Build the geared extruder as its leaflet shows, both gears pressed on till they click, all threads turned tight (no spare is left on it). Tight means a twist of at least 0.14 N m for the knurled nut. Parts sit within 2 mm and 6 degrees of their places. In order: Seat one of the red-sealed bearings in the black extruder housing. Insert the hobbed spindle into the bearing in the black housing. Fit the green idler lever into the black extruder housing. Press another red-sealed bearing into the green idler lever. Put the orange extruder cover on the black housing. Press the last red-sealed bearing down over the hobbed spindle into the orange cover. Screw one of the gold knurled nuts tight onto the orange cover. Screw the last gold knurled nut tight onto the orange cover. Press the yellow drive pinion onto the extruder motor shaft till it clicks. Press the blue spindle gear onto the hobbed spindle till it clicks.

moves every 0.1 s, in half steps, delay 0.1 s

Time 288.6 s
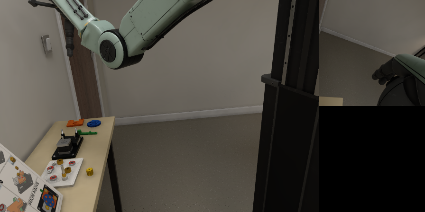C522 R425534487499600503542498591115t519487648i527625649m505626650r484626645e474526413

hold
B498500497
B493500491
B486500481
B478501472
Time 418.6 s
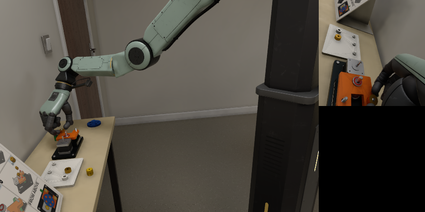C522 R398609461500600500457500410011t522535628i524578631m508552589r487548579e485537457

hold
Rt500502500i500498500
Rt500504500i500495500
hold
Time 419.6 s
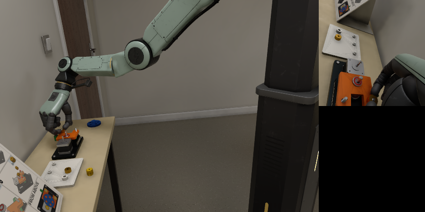C522 R398609461500600500456500410004t523539627i524573630m508552587r487548577e484537457

Rt502522489i504478487m500500496r500500497
Rm500500496r500500497
Rm500500496r500501497
Rt502521488m500500496r500501497
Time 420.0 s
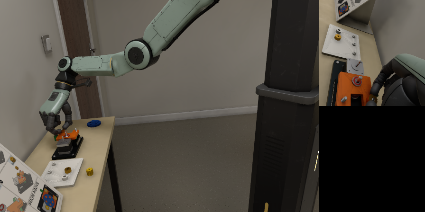C522 R398609461500600500456500410003t523540628i525573631m508552582r487548573e484537457

R502502499500502500500
R502502499500510500500m500501497r500501497
R502504499500520500500
R502504499500524500500
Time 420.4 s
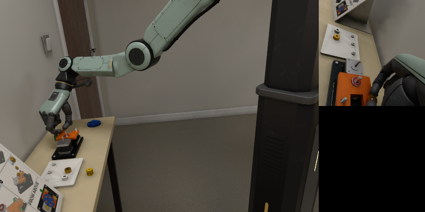C522 R398609461500600500451500413004t523540628i525573631m508553577r487550569e487540456

R502504499500524500500m500501499r500502499
R502504499500524500500
R500504500500526500500
R500504500500526500500
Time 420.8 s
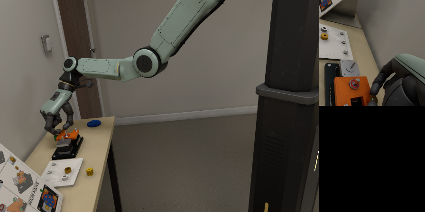C522 R398609461500600499438500422004t520540628i526573631m508554576r487552567e492544454

R501504502502526499500
R501504502502526499500t506522488
R501504502500526500500
R501504502500526500500
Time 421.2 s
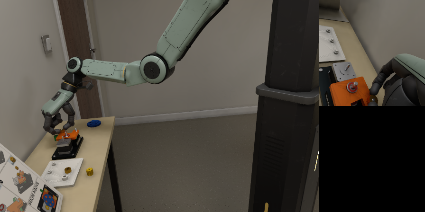C522 R398609461500600500422500437004t519540628i526573631m508554576r487552567e498550450

R501504502500526500500
R501504502500526500500
R501504502500524500500
R501504502502514499500t509522488
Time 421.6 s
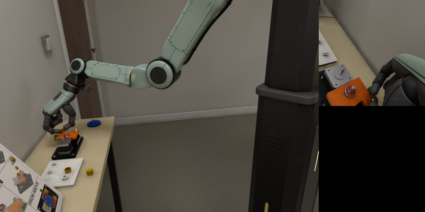C522 R399609461500600499413500451004t519540628i526573631m508554576r487552567e502553448

hold
R501504502500502500500
hold
Rt507516492i502483491
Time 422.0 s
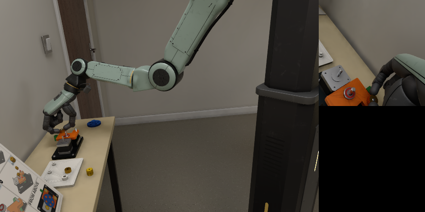C522 R399609461500600500410500456004t519540628i526573631m508554576r487552567e503554447

Rt502505498i500495498
R502506499t499500500i498500500
Rt498499500i497501500
Rt499498500i499501500
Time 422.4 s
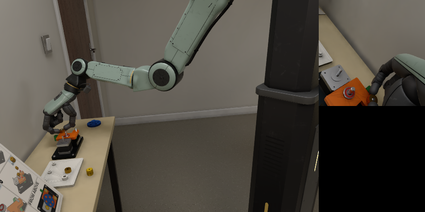C522 R399609461500600500410500456005t519540628i527573631m508554576r487552567e503554447

Ri500502500
Rt500496500i500504500
Rt500495500i499505499
hold
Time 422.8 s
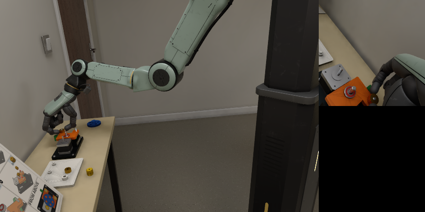C522 R399610461500600500410500456010t519536628i526576631m508554576r487552567e503554447

R500498500500494500500t501499500i499502500m500499502r500499502
R498496501500484500500t502501500i499500500m500499507r500498506
R498496501500478500500t503501500i499499500m500498509r500499506
R498498501500476500500t502500501i498499500m500499509r500499507
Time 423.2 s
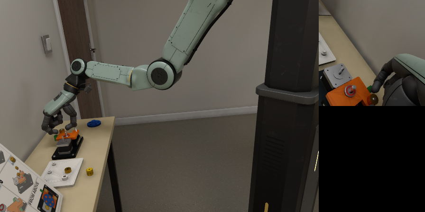C522 R398609461500600500414500449012t520535628i525579630m508553581r487550571e502553448

R500500500500474500500m500500506r500499506
R500500500500474500500m500501504r500498505
R500498500500476500500t501500500
R498498501500476500500
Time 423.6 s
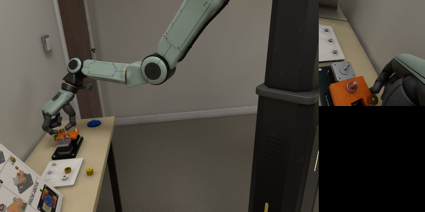C522 R398609461500600500426500433012t521534629i523578630m508553589r487549579e497549451

R500500500500476500500
R500500500500476500500
R500500500500476500500
R500498500500476500500
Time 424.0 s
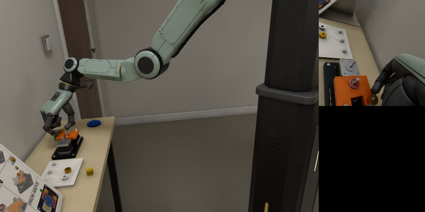C522 R398609461499600500440500420012t522534629i523578630m508553589r487548579e492545454

R500500500499476498500
R499500498499476498500
R499498498500484500500
R500498500500492500500
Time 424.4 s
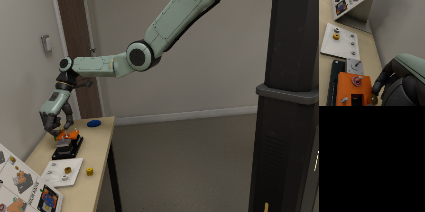C522 R398609461500600500456500410012t522534629i523578630m508553589r487548579e485538457

R502500499500498500500
hold
hold
Rt500504500i500496500
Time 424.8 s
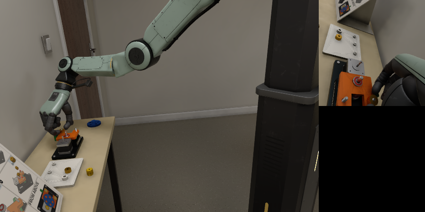C522 R398609461500600500457500410012t522534629i523578630m508553589r487548579e485538457

Rt500505500i501495500
Ri501495500
Ri501495500
Rt500498500i500499500
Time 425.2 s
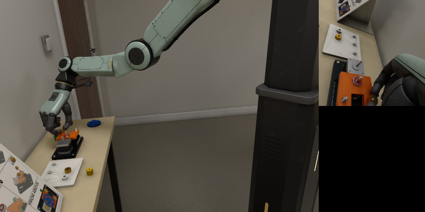C522 R398609461500600500456500410006t522538629i524573631m508553589r487548579e485538457

Rt501505496i501493496m500500498r500500498
Rt502514492i503486491m500500496r500500496
R501500502t502519490i503482489
Rt502516492i503484491m500500496r500500496
Rt501519491i499481489m500500496r500500497
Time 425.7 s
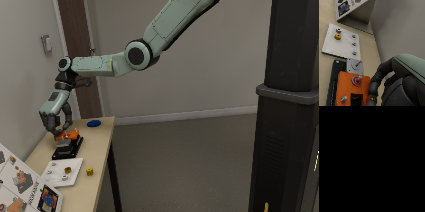C522 R398609461500600500456500410003t523539628i533570630m508553585r487548575e485538457

Rt502521489i496482489m500500496r500500497
Rt506522489i501479487m500500496r500501497
Rt508522488m500500496r500501497
R490500506500508500500m500500497r500501497
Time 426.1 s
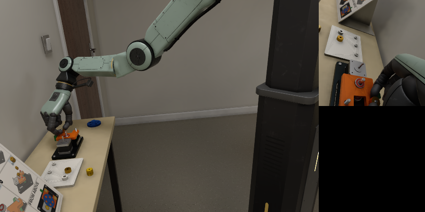C522 R400609460500600500457500410004t518539628i524572631m508553580r487549571e485538457

R490500506500518500500m500501497
R492502507501526502500r500501498
R490502508501528502500
R490500508500526500500
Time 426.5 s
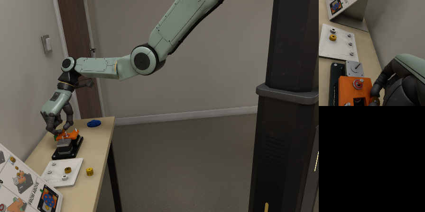C522 R399609460500600500444500417005t518539628i524572631m508554576r487550568e490543455

R491500510500526500500r500502499
R491502510501528502500
R491500510501528502500
R494500511501528502500
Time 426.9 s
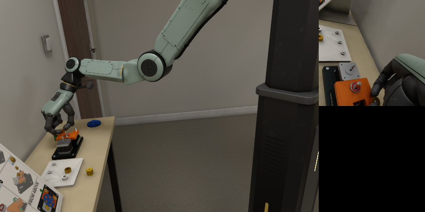C522 R399609460501600500429500429004t517539628i524571631m508554576r487552567e495548452

R492500512501528502500t511523488
R492500514500528500500
R492500514500528500500
R492500514501528502500
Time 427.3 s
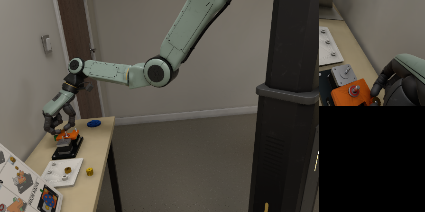C522 R399609460501600500417501444004t516539628i524571631m508554576r487552567e500552449

R493500515501528502500
R494500517501522502500
Rt506522487
hold
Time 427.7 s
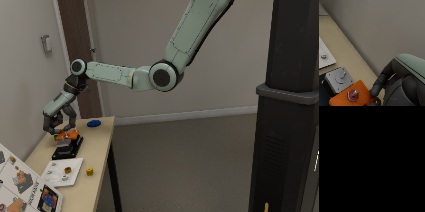C522 R399609459500600500411500455004t518539629i524570630m508554576r487552567e503554447

hold
R494500517t505516492i503486492
R494502517t502505498i501495498
Rt500499500i499500500
Ri499501500
Rt499498500i499501500
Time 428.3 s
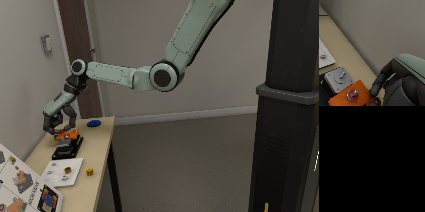C522 R399609460500600500410500456004t519539628i525570630m508554576r487552567e504554447

Ri500501500
R498500516500502500500t499496500i499503500
Rt501494500i498507500m500499504r500498504
Rt503497500i498507500m500498508r500498506
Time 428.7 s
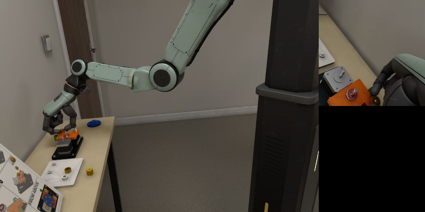C522 R399609461500600501410500456009t518536628i524573630m508554576r487552567e504554447

R500502500t503501500i499505500m500498509r500499506
R500500496t503502500i500501500m499500507r500499507
Ri500498500m499501505r500499506
Rr500499505
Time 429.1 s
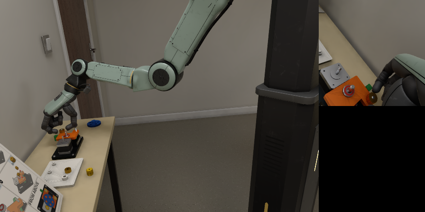C522 R398610462500600500410500457013t521534628i523580630m508552587r487550576e503554447

R500500500m500500502
R501498502500492500500r500499501
R499496503500480500500
R498496501500474500500
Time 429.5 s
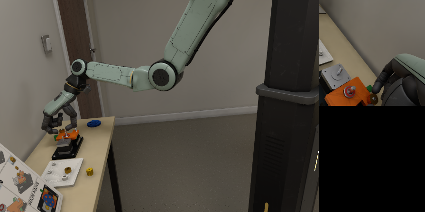C522 R399610462500600500411500454012t522534628i523578630m508552589r487549580e503554448

R497498499500472500500
R500500500497472499500
R498500501499472498500
R500500500500472500500
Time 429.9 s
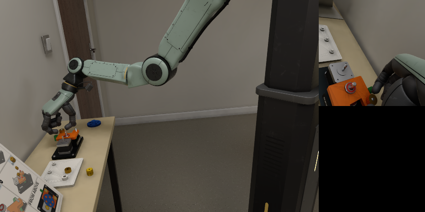C522 R398609462500600500423500436012t522534628i523578630m508552589r487548580e497549451

R499500498500470500500
R499498498500472500500
R499498498500472500500
R500500500500472500500
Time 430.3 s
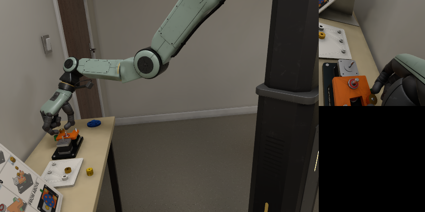C522 R398609461500600500441500419012t522534628i523578630m508552589r487548580e489542455

R500500500500472500500
R500500500499480498500
R500498500499492498500
R500498500500498500500
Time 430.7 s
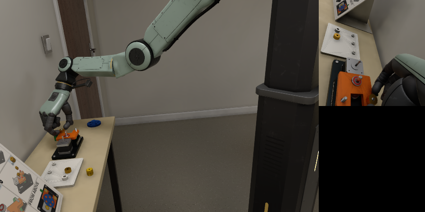C522 R398609461500600500456500410012t522534628i523578630m508552589r487548580e484537457

hold
hold
Rt500503500i500496500
Rt500505500i500495500
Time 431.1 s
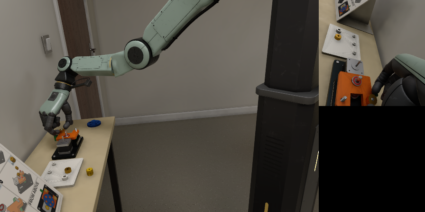C522 R398609461500600500457500410012t522534628i523578630m508552589r487548580e484537457

Ri501495500
Ri501495500
Rt500497500i500499500
Rt501507496i501491495m500500498r500500498
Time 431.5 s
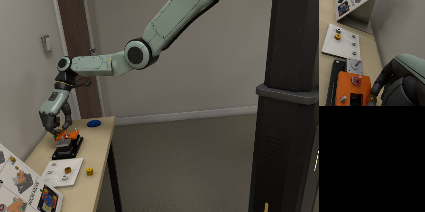C522 R398609461500600500456500410006t522537628i524573631m508552589r487548580e484537457

Rt502517491i503482489m500500496r500500496
Rt503523487i505477485
Rt503522488m500500496r500500496
Rt503524487i505475485m500500496r500500497
Rm500500496r500500497
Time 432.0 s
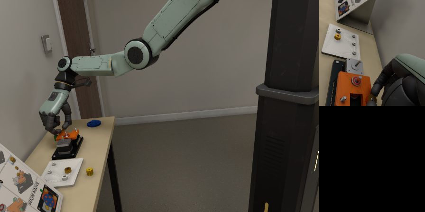C522 R398609461500600500456500410004t522540628i524572630m508552584r487548574e484537457

R502502499i505475484m500500496r500501497
Rm500500496r500501497
R502504499500506500500
R503504501500516500500m500501497r500501497
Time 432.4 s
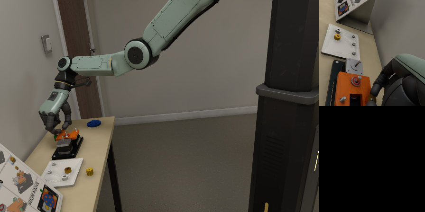C522 R398609461500600500456500410004t522539628i524572631m508552578r487549571e485538457

R503504501500522500500
R501504502500526500500
R501504502500526500500t505524486m500501499r500502499
R501504502500526500500
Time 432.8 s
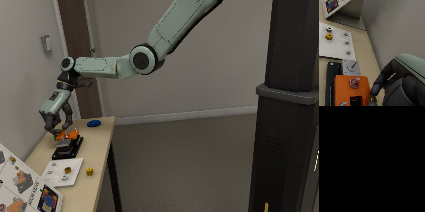C522 R398609461500600500441500419004t520540628i524572631m508553576r487550568e491544454

R501504502500526500500
R500504504500526500500
R500504504500526500500
R501504504500526500500
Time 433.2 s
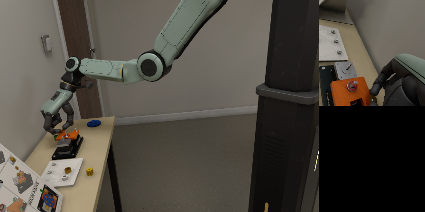C522 R398609461500600500427500431004t518540628i525572631m508554576r487552567e496548452

R501504504500526500500
R501504504500526500500
R501504504501528502500t511524486
R501504504501528502500
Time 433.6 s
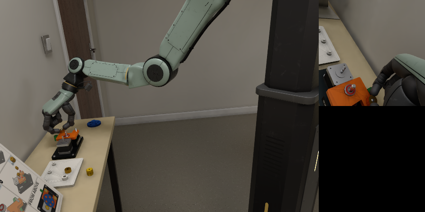C522 R398609461500600499416500446004t516540628i525572631m508554576r487552567e501552449

R501504504500520500500
hold
hold
R501504504502504499500t509518491i503482489
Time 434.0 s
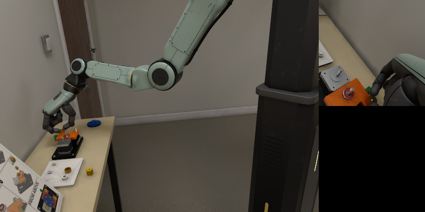C522 R398609461500600500411500455004t516540628i525572631m508554576r487552567e503554448

R501502504t503505498i501494498
Rt500499500i501500500
Ri501501500
Rt500498500
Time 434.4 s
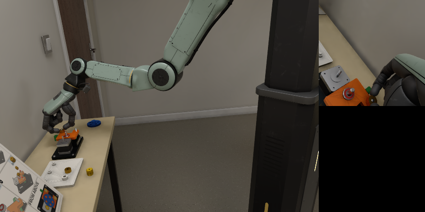C522 R398609461500600500410500456004t516540628i525572631m508554576r487552567e503554447

Ri500501500
Rt500496500i500503500
Rt502495500i499506499m500499505r500498504
Rt504497501i498506499m500499507r500497507
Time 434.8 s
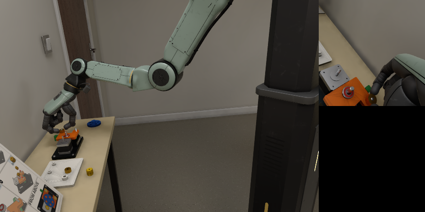C522 R398609462500600500410500457009t516537628i525576631m508554576r487552568e503554447

R500490500498502501500t505499501i499502500m500500507r500497508
R500462500498506501500t504498501i499501500m500500507r500499507
R505450492500512504500m500499506r500500505
R514468469499518513500m500499505
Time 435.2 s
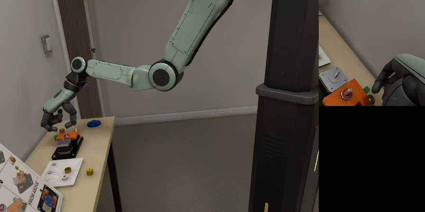C522 R398605462500600500409500459013t521534629i523580631m508553584r487548576e504554447

R523492453498522522500
R528508444497522527500r500500501
R530516439498520529500
R530522437498520529500
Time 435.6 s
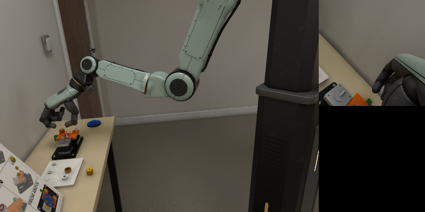C522 R402602453485599499405485473015t522533629i523580631m508552589r487549579e519562439

R529524435497522525500
R531526430498524516500
R532526426497524508500
R527522425496522495500
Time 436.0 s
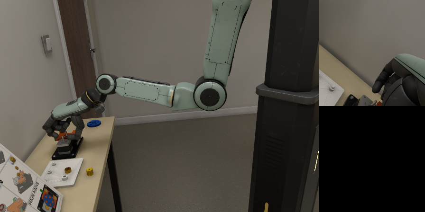C522 R408607439468595502406469490015t522532629i523580631m508552589r487549580e539567430

R523520431494522483500
R519520437493522477500
R516518442494520472500
R516514447494518472500
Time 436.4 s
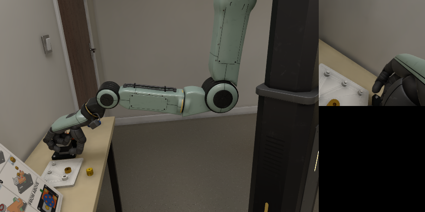C522 R414611423478598503403478508015t522532629i523580631m508552589r487549580e542568427

R514514454493516477500
R512512463495512481500
R509508473496508484500
R505504485497506493500
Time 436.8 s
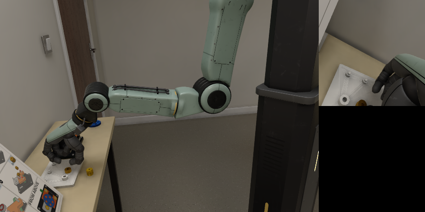C522 R418615413496600501402496521015t522532629i523580631m508552589r487549580e536567425

R502502495499502498500
hold
R498498501
R498500501
